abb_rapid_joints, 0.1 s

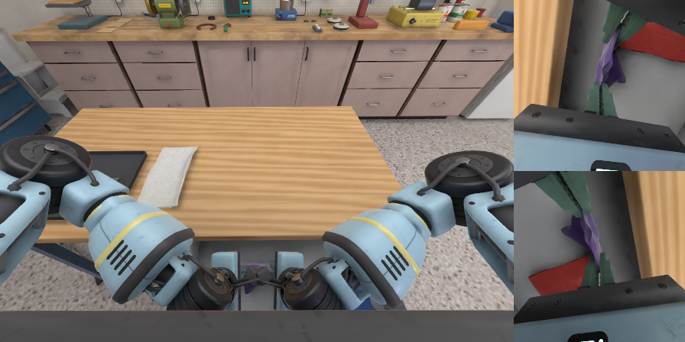R joints 99 20 -122 136 26 -83 40, 309 -45 825, 45 20 -87, 89 -5 45, 5. L joints 103 18 -124 137 29 -80 44, 304 41 829, 42 -20 -88, -90 -4 -43, 3. Torso joints 448. Base. Head 0 49. Camera 168 0 1359, 66 0 -75, 0 -100 0
T_ROB_R: MoveAbsJ [99.0,20.2,-121.5,136.5,25.5,-82.6,40.1], vmax, fine, tool0;
T_ROB_R: g_MoveTo 5.2;
T_ROB_L: MoveAbsJ [103.4,17.5,-123.9,136.9,28.8,-79.8,43.7], vmax, fine, tool0;
T_ROB_L: g_MoveTo 3.2;
Set_torso [447.7];
Set_base [0.0,0.0,0.0];
Set_head [-0.1,48.7];

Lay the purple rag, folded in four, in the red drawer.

T_ROB_R: MoveAbsJ [98.0,19.4,-121.4,137.2,26.6,-83.7,40.7], vmax, fine, tool0;
T_ROB_R: g_MoveTo 6.6;
T_ROB_L: MoveAbsJ [102.7,16.6,-124.3,137.8,29.2,-80.8,44.4], vmax, fine, tool0;
T_ROB_L: g_MoveTo 0.0;
